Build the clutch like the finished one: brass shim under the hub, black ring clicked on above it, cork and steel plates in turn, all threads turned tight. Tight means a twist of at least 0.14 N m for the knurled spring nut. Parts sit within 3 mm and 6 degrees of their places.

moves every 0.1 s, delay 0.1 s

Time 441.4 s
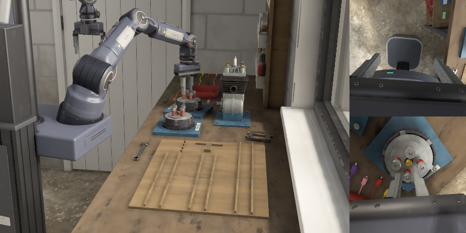C518 R511645783500600500413500450024e457561731 L410596750500600500594500467110e342515718

hold
hold
R499499499500510500500
R499499499500528500500
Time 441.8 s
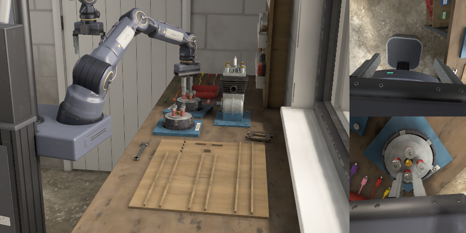C518 R511645783500600500413500451018e457561731 L410596750500600500594500467110e342515718

R499499499500542500500
R499499500501546500500
R499499500500543499500
R499499499500536499500
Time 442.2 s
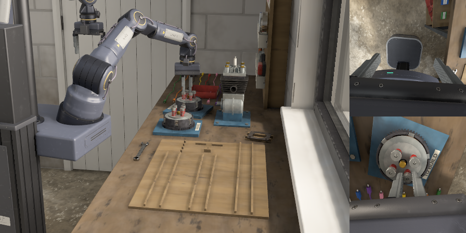C518 R511645783500600500400500507018e456562732 L410596750500600500594500467110e342515718

R499499499500531500500
R499499499500529500500
R500499500500523500500
R500499499500511500500
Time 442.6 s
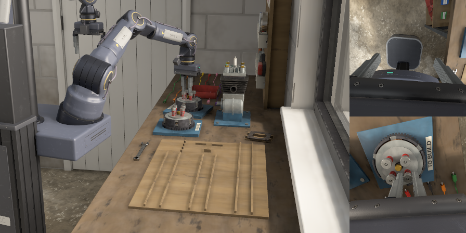C518 R511645783500600500413500550018e454563734 L410596750500600500594500467110e342515718

hold
R499499499
hold
R499499499500500499510
R499499499500500499507
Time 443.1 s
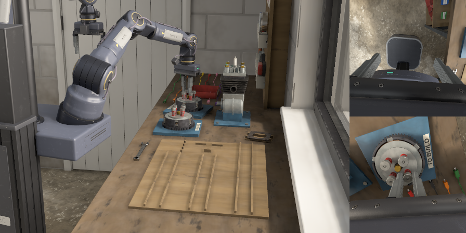C518 R511645783500600500416500555018e454563734 L410596750500600500594500467110e342515718

hold
hold
R499494499
R499486499
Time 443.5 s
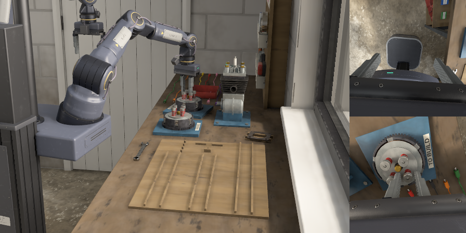C518 R511645783500600500416500555025e454563734 L410596750500600500594500467110e342515718

R502481498500489500500
R506482496500469500500e507495495
R511488494500455500500e511497494
R513494493500450500500
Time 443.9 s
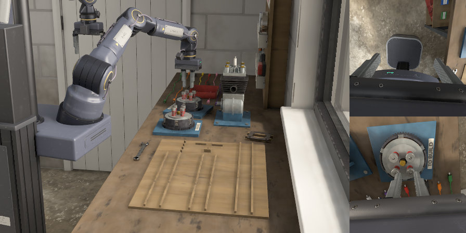C518 R513638782500600500404500529025e455560732 L410596750500600500594500467110e342515718

R513501492500449500500
R511509493500450500500
R508511495500462500500
R503510498500481500500
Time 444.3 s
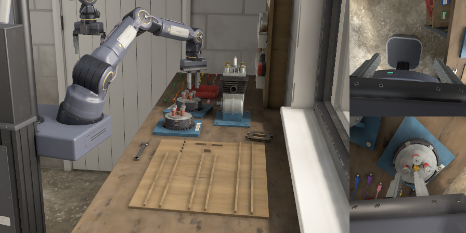C518 R518640779500600500409500459025e461560729 L410596750500600500594500467110e342515718

R500509499
R498509499
R498507499
hold
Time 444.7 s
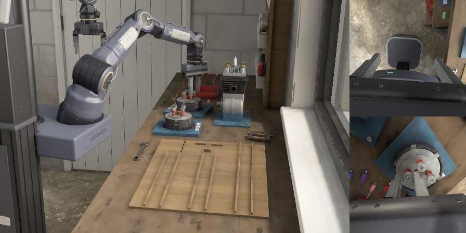C518 R519644779500600500413500450025e462562729 L410596750500600500594500467110e342515718

hold
hold
R499499499500500500475
hold
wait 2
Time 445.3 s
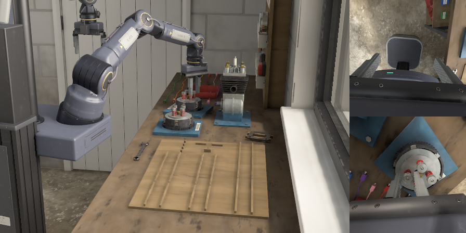C518 R519645779500600500413500450020e462562730 L410596750500600500594500467110e342515718

hold
hold
R499499500500510500500
R499499500500528500500
R499499500500542500500
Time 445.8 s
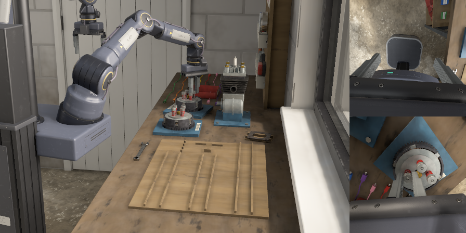C518 R519645779500600500411500455018e462562730 L410596750500600500594500467110e342515718

R500499499500546499500
R500499499500542499500
R499499499501537500500e494505505
R499499499501531500500
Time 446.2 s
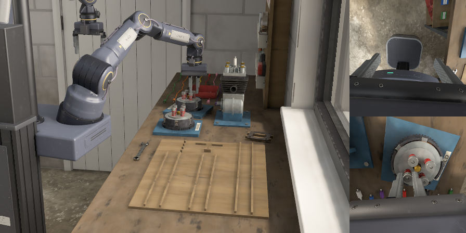C518 R519645779500600500401500514018e461564731 L410596750500600500594500467110e342515718

R499499499500530500500
R499499499500523500500
R499499499500511499500
hold
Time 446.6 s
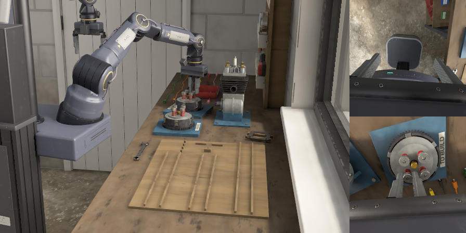C518 R519645779500600500415500553018e459565733 L410596750500600500594500467110e342515718

hold
R499499499500500500510
R500499499500500500507
hold
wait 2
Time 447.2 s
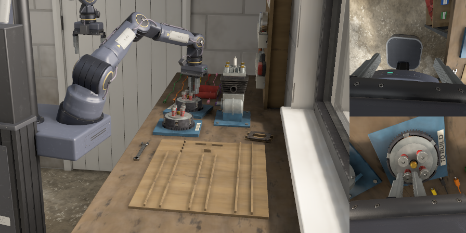C518 R519645779500600500417500555021e459565733 L410596750500600500594500467110e342515718

hold
R498497500
R498490500
R498482499500496500500
R492480496500478500500
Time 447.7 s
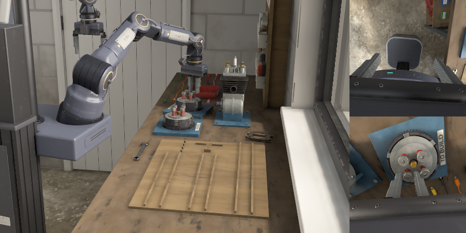C518 R519643779500600500417500555025e459564732 L410596750500600500594500467110e342515718

R484482494500459500500
R479489492500450500500
R478498492500449500500
R480507493499451500500
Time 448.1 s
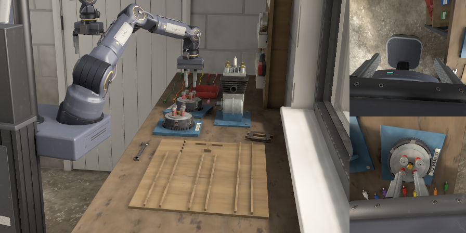C518 R514637777500600500400500509025e455555729 L410596750500600500594500467110e342515718

R484512494499456500500
R490513496500472500500
R497510498
R499509499
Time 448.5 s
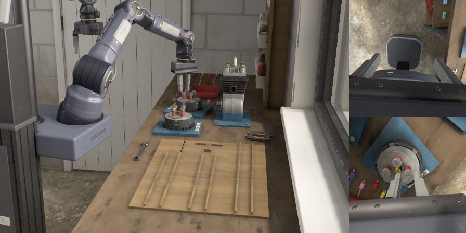C518 R507641775500600500413500451025e453551727 L410596750500600500594500467110e342515718

R499509499
R499505499
R499501499500500500500
hold
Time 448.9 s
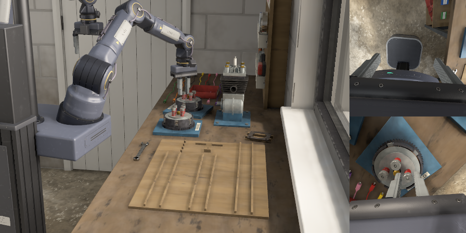C518 R507645775500600500413500451025e454552728 L410596750500600500594500467110e342515718

hold
R499499499500500500475
hold
hold
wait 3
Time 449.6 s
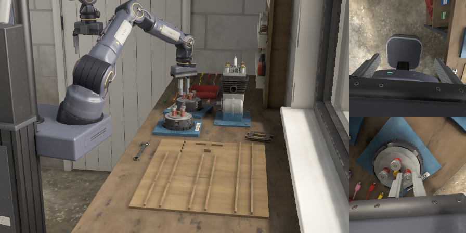C518 R507645775500600500413500450018e454552728 L410596750500600500594500467110e342515718

R500498500500510500500e496504504
R500498500500528500500
R499498500500542499500
R499499499500546499500
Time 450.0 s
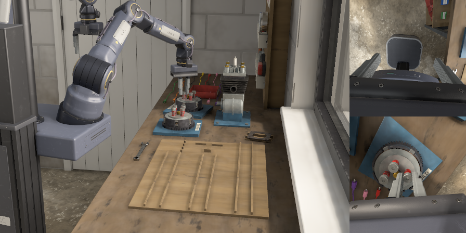C518 R507645775500600500403500475018e453553729 L410596750500600500594500467110e342515718

R499499499500542500500
R500499499500535500500
R500499499500530499500
R500499499500529499500
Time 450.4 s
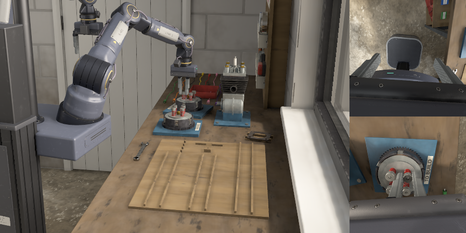C518 R507645775500600500405500531018e450555732 L410596750500600500594500467110e342515719

R499499499500524500500
hold
hold
hold
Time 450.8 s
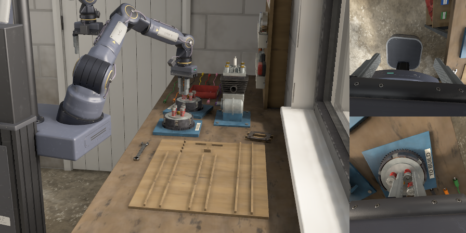C518 R507645775500600500416500555018e448556733 L410596750500600500594500467110e342515719

R499499499500500500510
R500499499500500500507
hold
R499499499
R499494499
R499486500
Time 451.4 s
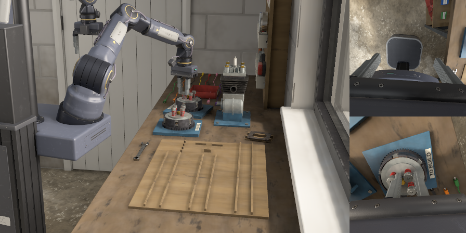C518 R508645775500600500416500555025e448557733 L410596750500600500594500467110e342515719

R502481499500489499500
R506483496500469499500e506492493
R510488494500455500500e512493491
R513494492500450501500e517496491
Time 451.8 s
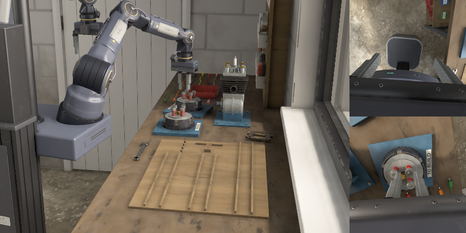C518 R509639774501600500407501537025e449553730 L410596750500600500594500467110e342515718

R513501492500450500500
R512508493500451500500
R508511495500461500500
R503511498500481500500
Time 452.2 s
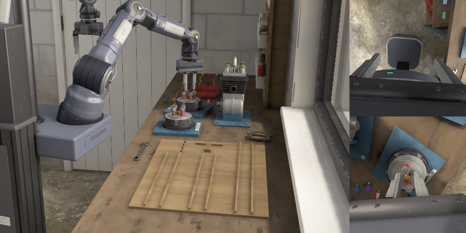C518 R514639772500600500406500466025e456552727 L410596750500600500594500467110e342515718

R499509499
R499509500
R499506499
R499503499
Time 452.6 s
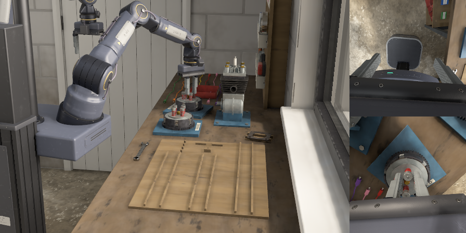C518 R515644771500600500413500450025e458554727 L410596750500600500594500467110e342515718

hold
hold
R499499499500500500475
hold
hold
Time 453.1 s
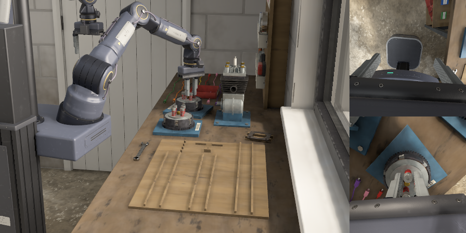C518 R515645771500600500413500450025e458554727 L410596750500600500594500467110e342515718

hold
hold
hold
R499499500501510500500
R499499500501528500500
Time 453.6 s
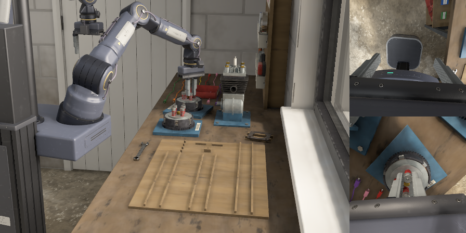C518 R515645771500600500412500452018e458554727 L410596750500600500594500467110e342515718

R499499500500541500500
R499499500500546500500
R499499500500544499500
R500499499500536499500
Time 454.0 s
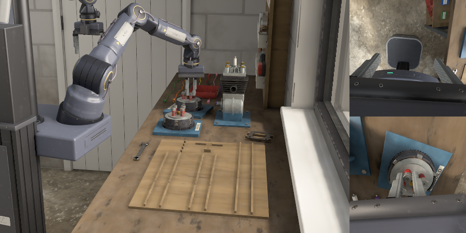C518 R515645771500600500400500507019e456556729 L410596750500600500594500467110e342515718

R499499499500531500500
R499499499500529500500
R499499499500523500500e495506505
R499499499500512500500
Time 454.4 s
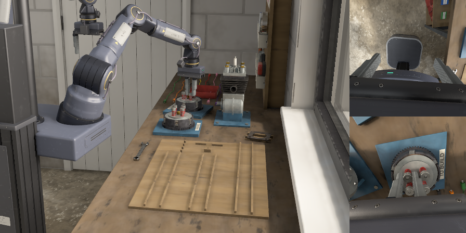C518 R515645771500600500413500550019e454557731 L410596750500600500594500467110e342515718

hold
hold
R499499499500500500510
R499499499500500500507
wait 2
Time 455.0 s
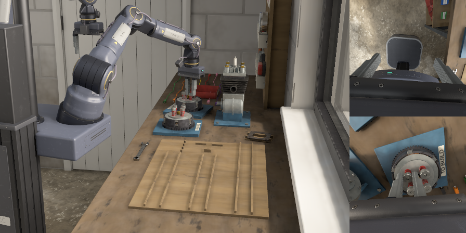C518 R515645771500600500416500555018e453558732 L410596750500600500594500467110e342515718

R499497499
R499490500
R499482501500496499500
R497480507500479499500
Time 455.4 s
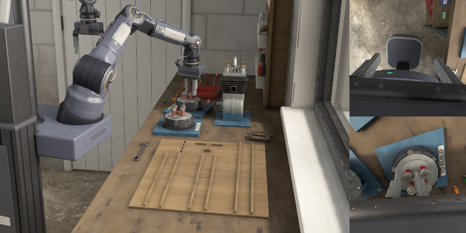C518 R515643771500600500416500555025e453557731 L410596750500600500594500467110e342515718

R494483513500460500500
R492490518500450500500
R492497520500448500500
R493506518500451500500
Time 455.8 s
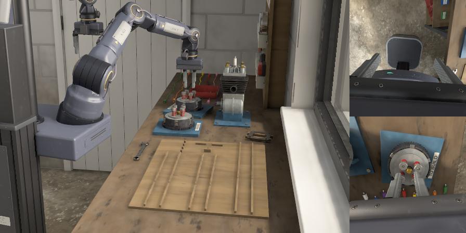C518 R513637776500600500400500509025e454555730 L410596750500600500594500467110e342515718

R494512514500456500500
R496513507500474500500
R498511502
R499509499500499500500
